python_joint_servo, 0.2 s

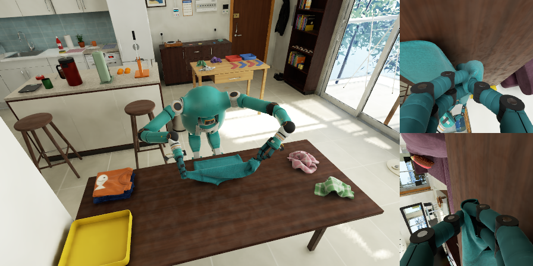R joints 73 70 -24 109 43 -63 -134, 699 -266 126, 85 13 -50, -51 -1 -86, 0, tips 0 -6 147, 12 4 148, -12 5 148. L joints 111 65 -63 59 -52 74 11, 695 187 139, 17 -71 -69, 97 1 24, 0, tips 0 7 146, 12 -5 146, -12 -3 148. Torso joints 313. Base. Camera 1502 -302 959, -81 14 -58, 20 98 -5
right.servo_j([1.280, 1.224, -0.416, 1.900, 0.749, -1.095, -2.332])
right.gripper.move(0.000)
right.move_thumb(0.000, -0.006, 0.147)
right.move_index(0.012, 0.004, 0.148)
right.move_middle(-0.012, 0.005, 0.148)
left.servo_j([1.946, 1.142, -1.099, 1.021, -0.911, 1.289, 0.186])
left.gripper.move(0.000)
left.move_thumb(0.000, 0.007, 0.146)
left.move_index(0.012, -0.005, 0.146)
left.move_middle(-0.012, -0.003, 0.148)
torso.move(0.313)
base.move(0.000, 0.000, 0.000)

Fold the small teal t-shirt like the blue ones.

right.servo_j([1.263, 1.228, -0.414, 1.913, 0.740, -1.090, -2.321])
right.move_thumb(0.000, 0.009, 0.140)
right.move_index(0.012, -0.009, 0.143)
right.move_middle(-0.012, -0.007, 0.142)
left.servo_j([1.928, 1.160, -1.096, 1.061, -0.915, 1.263, 0.187])
left.move_thumb(0.000, -0.005, 0.140)
left.move_index(0.012, 0.004, 0.142)
left.move_middle(-0.012, 0.008, 0.142)
